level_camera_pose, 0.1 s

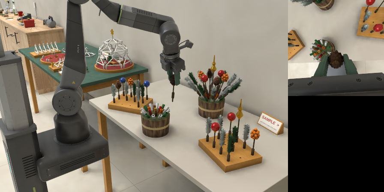R 119 428 1191, 12 94 33, 54 22 -81, 37. Base. Camera 756, -1 39 92, 100 3 0
R530607548512594533554522419037 B500500500

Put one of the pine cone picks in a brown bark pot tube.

R520612555512593535551525417035
